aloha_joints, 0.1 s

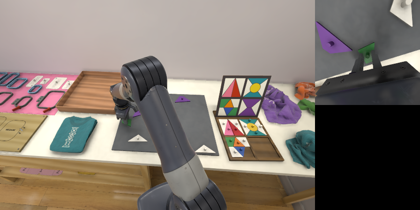R joints -18 50 76 0 54 -48, 552 161 28, 0 0 -100, -91 41 0, 25. Torso joints 464. Base. Camera 18 132 690, 66 -19 -73, -28 -96 0
[-0.317, 0.881, 1.318, -0.002, 0.940, -0.835, 0.23, 0.464, 0.000, 0.000, 0.000]

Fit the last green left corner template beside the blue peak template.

[-0.316, 0.882, 1.315, -0.002, 0.943, -0.835, 0.00, 0.464, 0.000, 0.000, 0.000]
